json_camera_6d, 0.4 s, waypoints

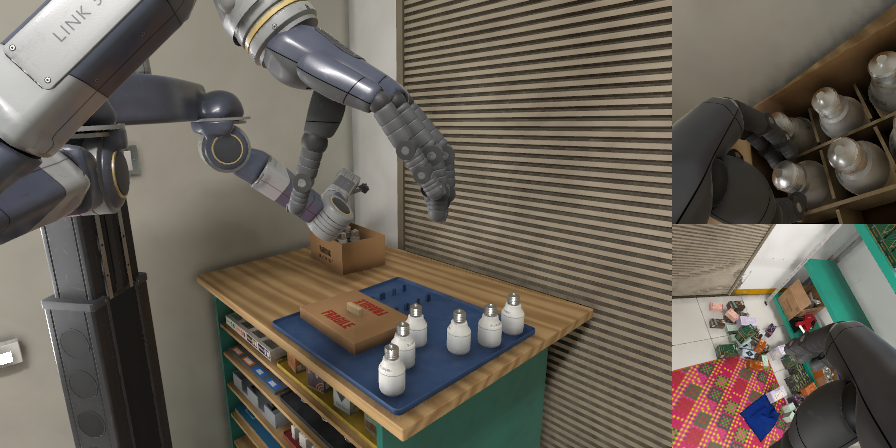R 24 -19 369, 4 97 25, 98 2 -22, 96, tips 15 -12 123, 21 106 124, 4 106 125, -13 107 122, -28 104 102. L -25 44 1511, 1 97 26, 64 19 -74, 28, tips 15 -26 124, 24 -69 126, 6 -69 126, -10 -40 66, -21 -39 59. Base. Camera 510, -4 -97 -25
{"right": {"position": [0.024, -0.019, 0.369], "rotation": [0.214, -0.254, 0.943, 0.976, 0.016, -0.217], "gripper": 0.096, "thumb": [0.015, -0.012, 0.123], "index": [0.021, 0.106, 0.124], "middle": [0.004, 0.106, 0.125], "ring": [-0.013, 0.107, 0.122], "little": [-0.028, 0.104, 0.102]}, "left": {"position": [-0.025, 0.044, 1.511], "rotation": [0.767, -0.177, 0.617, 0.642, 0.192, -0.743], "gripper": 0.028, "thumb": [0.015, -0.026, 0.124], "index": [0.024, -0.069, 0.126], "middle": [0.006, -0.069, 0.126], "ring": [-0.010, -0.040, 0.066], "little": [-0.021, -0.039, 0.059]}, "base": [0.000, 0.000, 0.000]}

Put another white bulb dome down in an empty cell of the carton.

{"right": {"position": [0.024, -0.019, 0.369], "rotation": [0.214, -0.255, 0.943, 0.976, 0.015, -0.217], "gripper": 0.096, "thumb": [0.015, -0.012, 0.123], "index": [0.021, 0.106, 0.124], "middle": [0.004, 0.106, 0.125], "ring": [-0.013, 0.107, 0.122], "little": [-0.028, 0.104, 0.102]}, "left": {"position": [-0.023, 0.003, 1.489], "rotation": [0.772, -0.175, 0.611, 0.636, 0.193, -0.747], "gripper": 0.037, "thumb": [0.015, -0.021, 0.125], "index": [0.024, -0.074, 0.126], "middle": [0.006, -0.074, 0.126], "ring": [-0.010, -0.040, 0.065], "little": [-0.021, -0.039, 0.059]}, "base": [0.000, 0.000, 0.000]}
